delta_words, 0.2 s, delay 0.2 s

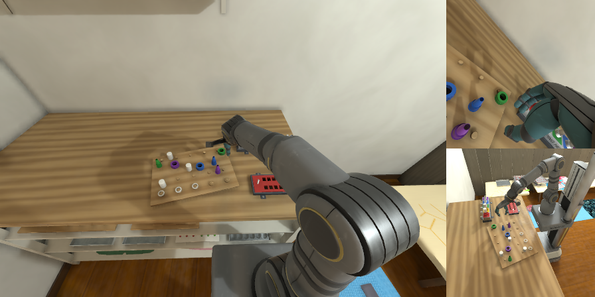R 19 474 458, 1 100 0, -4 0 100, 32, tips 12 17 105, 20 62 105, 6 62 105. Base. Camera 583, 0 72 70, 100 0 0

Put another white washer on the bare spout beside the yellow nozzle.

R left 89 down 24 near 79 cw 3 open 1t500500500i500501500m500500500 B500500500
